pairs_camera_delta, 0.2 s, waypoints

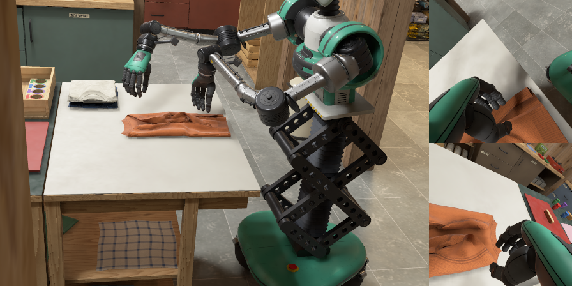R -253 -179 1959, -4 90 44, -34 40 -85, 29, tips 15 27 124, 21 71 125, 4 71 125, -12 71 122, -27 73 109. L -26 -126 2018, -3 98 18, 17 18 -97, 29, tips 15 -25 124, 21 -69 125, 4 -69 125, -12 -69 121, -27 -71 109. Base. Camera 855, 9 -89 -46

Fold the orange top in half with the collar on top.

R: position x=-3 y=-2 z=+5 rotation rx=-0.7 ry=+4.3 rz=+1.3 grip=+1 thumb thumb_x=+0 thumb_y=-1 thumb_z=+0 index index_x=+0 index_y=-1 index_z=+1 middle middle_x=+1 middle_y=-2 middle_z=+0 ring ring_x=+0 ring_y=+0 ring_z=+0 little little_x=+0 little_y=+0 little_z=+0 | L: position x=-1 y=-13 z=-11 rotation rx=+2.4 ry=-4.1 rz=-1.7 grip=+2 thumb thumb_x=+0 thumb_y=+1 thumb_z=+0 index index_x=+0 index_y=-1 index_z=+0 middle middle_x=+0 middle_y=-1 middle_z=+0 ring ring_x=+0 ring_y=-2 ring_z=+0 little little_x=+0 little_y=-2 little_z=+0
